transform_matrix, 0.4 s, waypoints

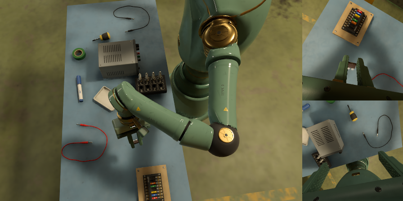R 410 -37 1192, 0 0 -100, 0 -100 0, 110. L 350 516 1003, -11 43 -89, 94 34 5, 19. Base. Camera 299 686 1759, -1 -40 -92, -100 2 0
right matrix: 1.000 -0.002 -0.002 0.410 -0.002 -1.000 0.001 -0.037 -0.002 -0.001 -1.000 1.192; gripper: 0.110
left matrix: -0.328 0.938 -0.110 0.350 0.833 0.342 0.434 0.516 0.445 0.051 -0.894 1.003; gripper: 0.019
base: 0.000 0.000 0.000

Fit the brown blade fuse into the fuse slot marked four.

right matrix: 1.000 -0.002 -0.001 0.410 -0.002 -1.000 0.000 -0.037 -0.001 0.000 -1.000 1.192
left matrix: -0.114 0.990 -0.085 0.289 0.795 0.142 0.589 0.626 0.595 0.000 -0.804 0.967; gripper: 0.017
